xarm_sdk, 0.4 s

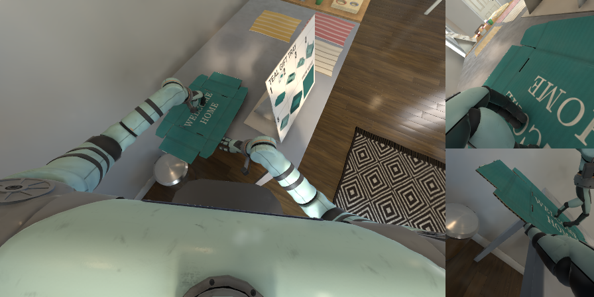R 324 -15 799, 0 0 -100, 63 78 0, 23, tips 47 87 63, 22 117 85, 3 127 89. L 539 165 819, 0 0 -100, -89 45 0, 31, tips 12 -17 104, 17 -60 105, 3 -61 105. Base. Head 6 63. Camera 89 6 1400, 39 5 -92, 10 -100 -1
right.set_servo_cartesian([324.2, -14.8, 798.7, -179.9, 0.0, 141.2])
right.set_gripper_position(237)
right.move_thumb(46.8, 86.9, 62.6)
right.move_index(21.9, 117.4, 85.3)
right.move_middle(3.4, 126.5, 88.8)
left.set_servo_cartesian([538.7, 165.3, 818.9, -179.8, -0.1, -116.9])
left.set_gripper_position(329)
left.move_thumb(11.9, -16.7, 104.4)
left.move_index(17.2, -59.7, 104.6)
left.move_middle(3.3, -61.4, 104.9)
base.move(0.0, 0.0, 0.0)
head.move(5.7, 63.0)

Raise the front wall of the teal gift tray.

right.set_servo_cartesian([330.1, -1.2, 822.1, -180.3, -0.1, 141.2])
right.set_gripper_position(270)
right.move_index(22.9, 122.0, 77.2)
right.move_middle(4.1, 129.8, 84.6)
left.set_servo_cartesian([537.7, 165.7, 815.1, -180.0, -0.1, -117.0])
left.set_gripper_position(362)
left.move_thumb(11.2, -15.1, 104.6)
left.move_index(18.0, -62.7, 105.5)
left.move_middle(3.3, -61.5, 105.0)
